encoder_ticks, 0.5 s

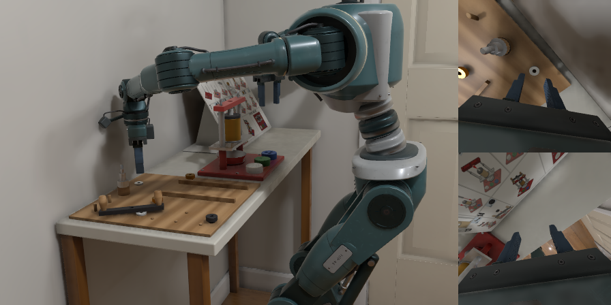R joints 104 85 -106 122 -90 87 -114, 349 -370 152, 0 0 -100, -48 -88 0, 59. L joints 85 29 -101 72 -90 76 -104, 554 175 58, 0 0 -100, 54 -84 0, 40. Torso joints 354. Base. Camera -170 1353 455, 35 -90 -26, -93 -36 -3
3228,3013,841,3440,1019,3039,752,59,3011,2376,904,2867,1020,2914,866,40,354,0,0,2048

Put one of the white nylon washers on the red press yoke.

3228,3012,841,3440,1019,3039,752,59,2998,2373,902,2847,1016,2902,827,40,354,0,0,2048
